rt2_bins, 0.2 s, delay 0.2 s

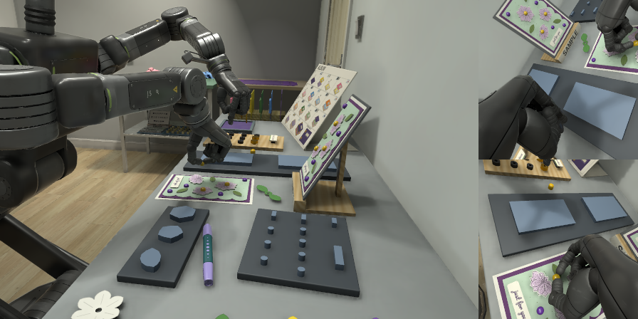R 466 -63 45, -23 6 -97, 68 72 -12, 1, tips 16 34 107, 19 56 108, 7 45 63, -10 43 56, -22 41 51. L 503 138 113, 0 -1 -100, -82 57 0, 0, tips 21 -44 80, 18 -46 124, 7 -44 75, -10 -40 66, -22 -39 60. Base. Camera 644 -815 325, -11 94 -32, 99 13 3

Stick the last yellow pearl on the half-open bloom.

0 127 129 122 128 128 128 254 129 129 127 128 128 128 128 128 128 128 128 128 128 128 128 128 128 128 128 128 128 255 128 128 128 128 128 128 128 128 128 128 128 128 128 128 128 128 128 128
